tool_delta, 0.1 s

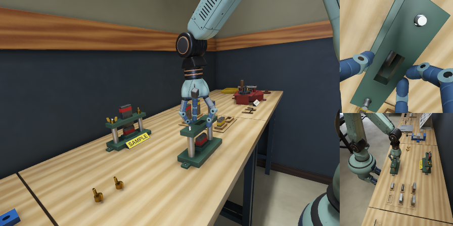R 78 201 546, 3 100 -4, -79 4 61, 37, tips 0 -41 146, 10 17 141, -10 17 141. Base. Camera 1160, -2 28 96, 100 9 0

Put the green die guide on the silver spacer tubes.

R501499502500500500485t500531489i491483491m510483491 B500500500
